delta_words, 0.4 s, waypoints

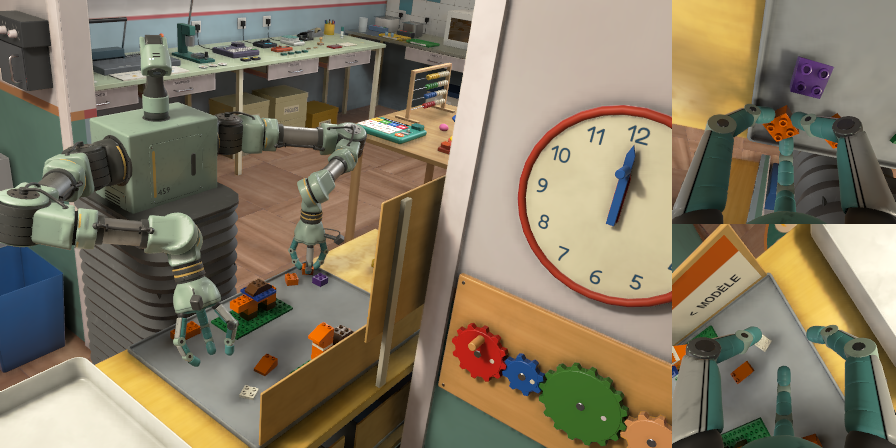R -183 789 1011, 33 88 -35, -90 40 17, 59, tips 0 -37 147, 33 19 147, -33 19 147. L -7 896 1556, 0 100 0, 8 0 -100, 26, tips 0 17 143, 21 -8 145, -21 -8 145. Base. Camera 1723, 4 44 90, 100 -8 0

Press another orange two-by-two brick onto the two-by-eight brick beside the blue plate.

R left 1 tipaway 1 close 1t500500500i500500500m500500501 L left 20 up 70 near 30 cw 6 close 15t500490496i479508489m523508489 B500500500
